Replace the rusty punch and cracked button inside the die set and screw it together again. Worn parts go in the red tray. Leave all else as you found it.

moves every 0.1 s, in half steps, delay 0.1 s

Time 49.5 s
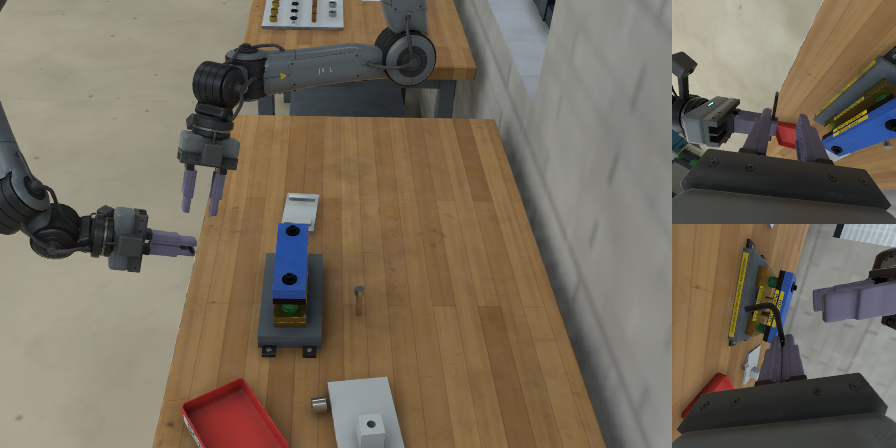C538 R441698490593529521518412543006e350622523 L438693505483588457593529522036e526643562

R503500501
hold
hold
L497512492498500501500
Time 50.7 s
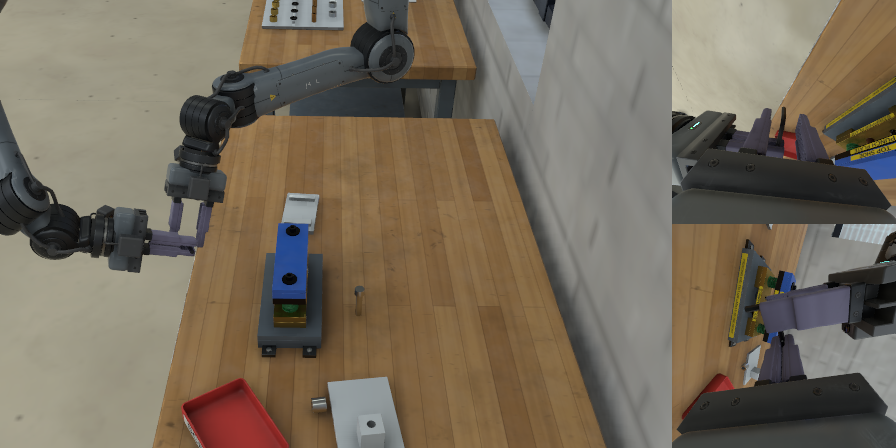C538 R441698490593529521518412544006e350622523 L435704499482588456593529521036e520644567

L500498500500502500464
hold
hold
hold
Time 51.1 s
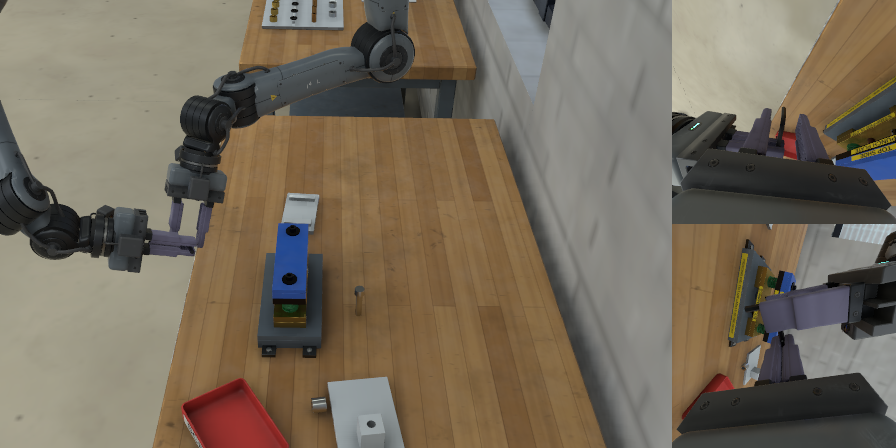C538 R441698490593529521518412544006e350622523 L435704499482588456593529520032e520644567

hold
hold
hold
hold
R499500498500500500530
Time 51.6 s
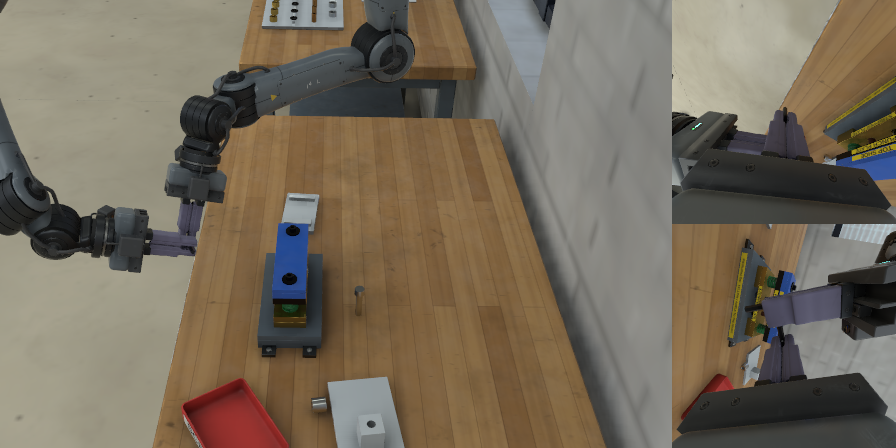C538 R441698490593529521518412544006e350622523 L435704499481588456593530520005e520644567

hold
hold
hold
hold
hold
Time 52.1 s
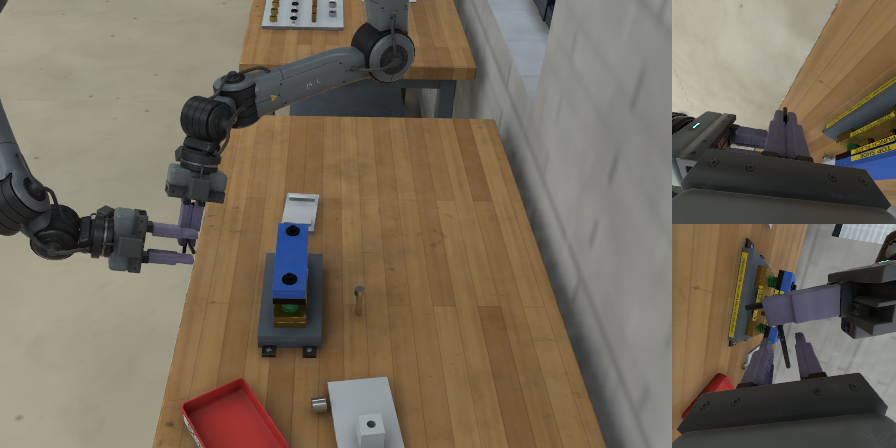C538 R441698490593529521518412544036e350622523 L435704499482588456593529520005e520644567

R484496498
R458488491
R433490482495500515500
R419502474491500542500
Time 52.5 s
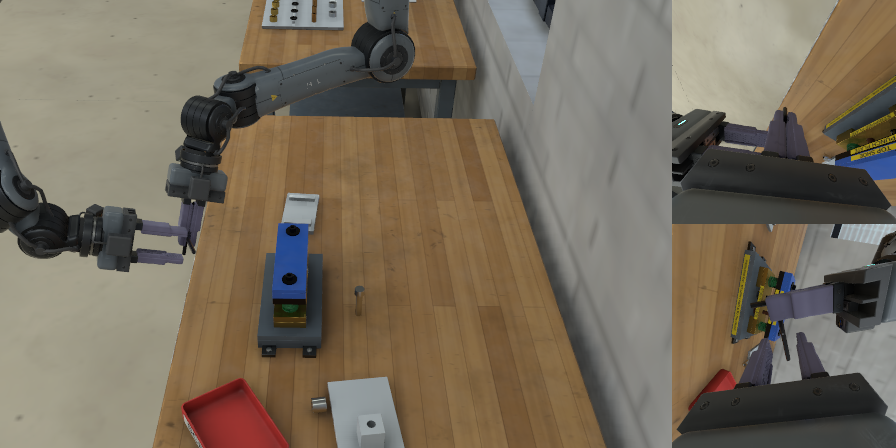C538 R433696488592534520522413545036e345619523 L435704499482588456593530520005e520644567

R414518471486500569500 L512498504504498499500
R416532467480500590500e455444489 L535492510511494498500
R419538464478500601500 L563486519519490497500
R418536463477500604500 L588482528526488495500
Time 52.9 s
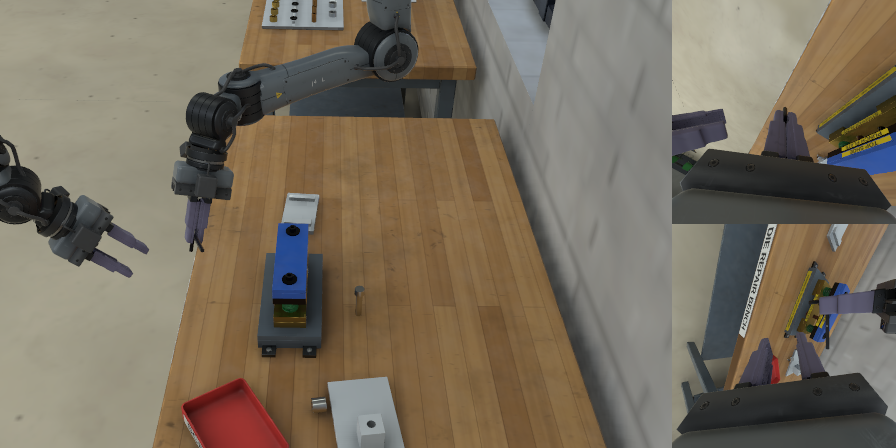C538 R416701482561578514562442553036e336609523 L440703500484591461593527525005e522644568

R426528467479500592500 L601478534529486493500
R444518472484500570500 L606476534531486492500
R465510483489500545500 L600478532529486490500
R484504494495498522500 L596482533528486489500
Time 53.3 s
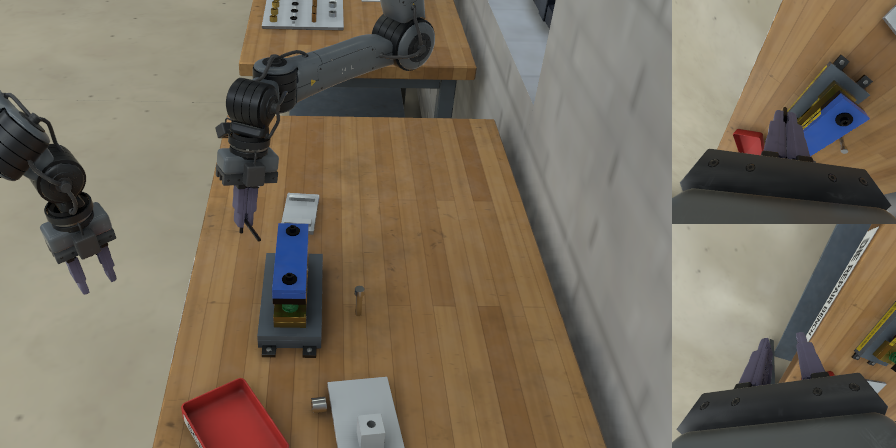C538 R402706475506600501582495558036e341609515 L462698508491598481591516539005e530643578

L585490528525486491500
L572500522521488491500
L550514518514492493500
L529528507509496496500
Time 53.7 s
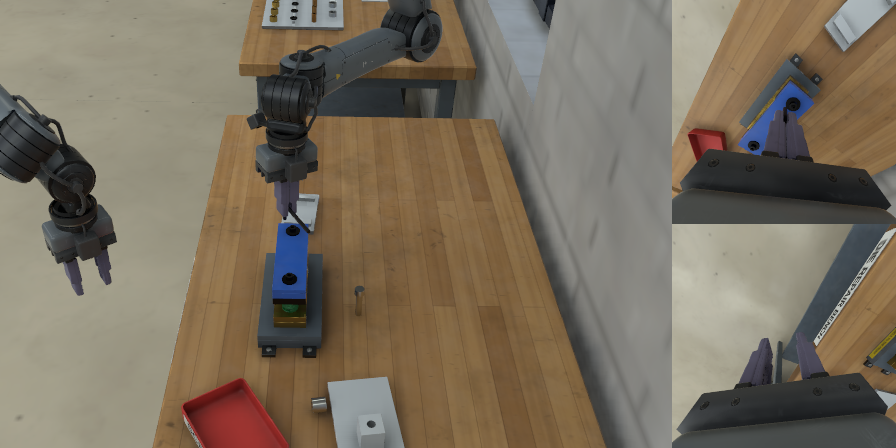C538 R401706474500600500581500558036e343610513 L481697514499600498587502550005e535642585

L509526503
L501512502
hold
L502500499
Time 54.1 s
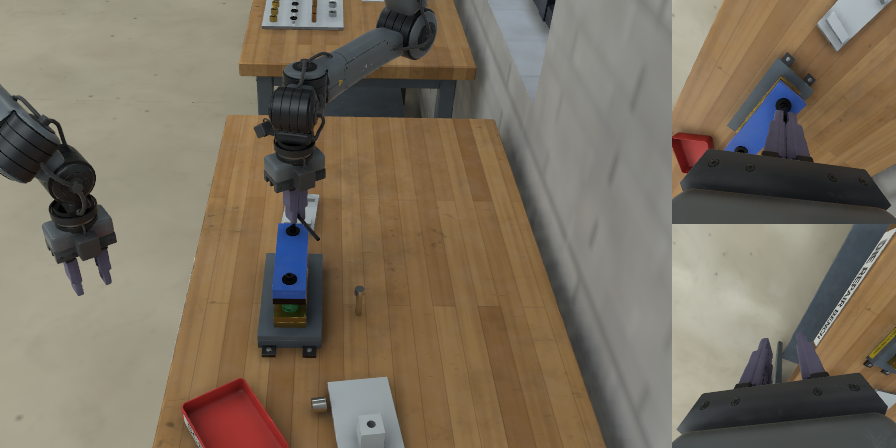C538 R401707475500600500581500558036e343610513 L482701514500600500586500550005e533642587

L500500500
L497500499
L496502498502500499500
L498504497
hold
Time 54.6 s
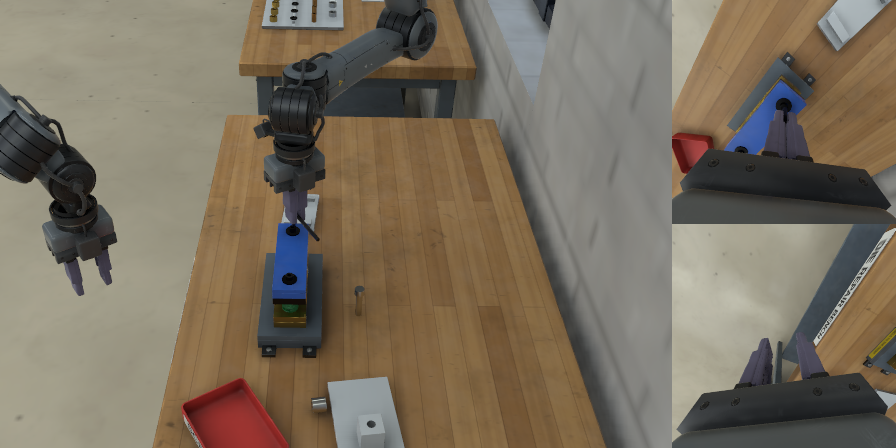C538 R401707475500600500581500558036e343610513 L482701514500600501586499550005e532642586

L500504500
L500504500
L500504500
L500508500
hold
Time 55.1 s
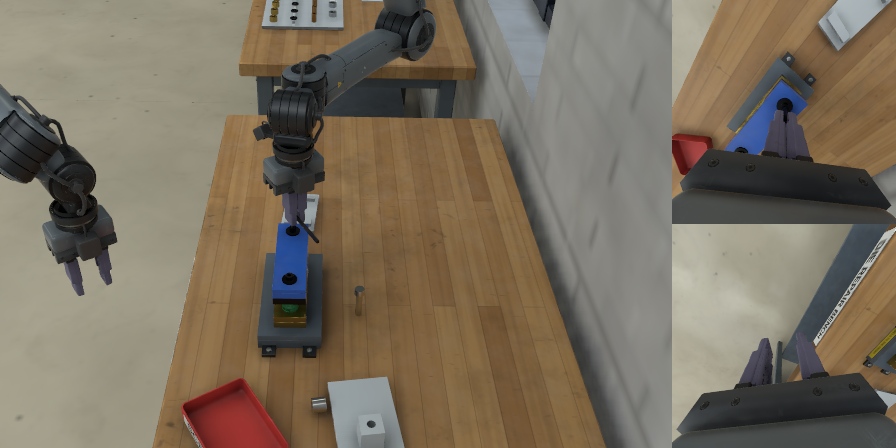C538 R401707475500600500581500558036e343610513 L482701514500600501586499550005e532642586

hold
L500506500
L498504501
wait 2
L498500501
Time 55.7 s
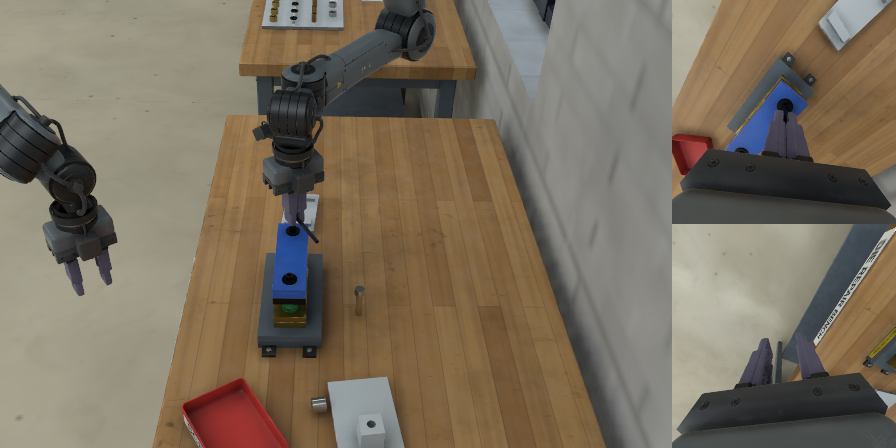C538 R401707475500600500581500558036e343610513 L482702514500600501586499550005e532642586

hold
L498500501
hold
L500504500
hold
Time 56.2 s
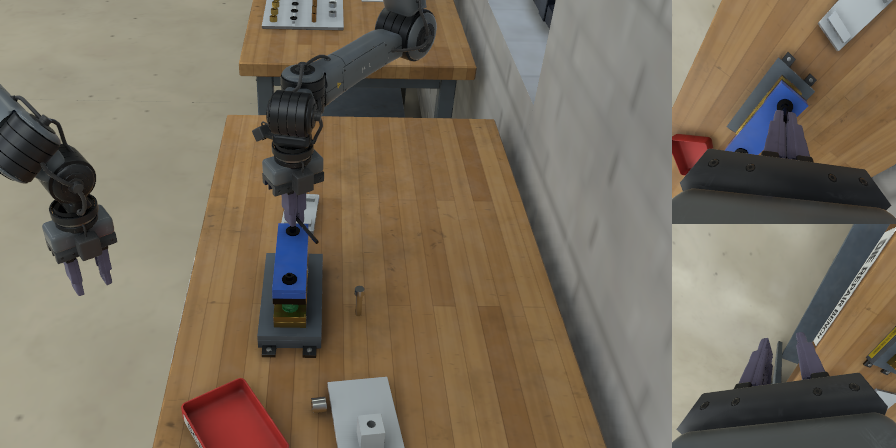C538 R401706474500600500581500558036e343610513 L482702514500600501586499550005e532642586

L500502500
hold
hold
L501502502500450500500
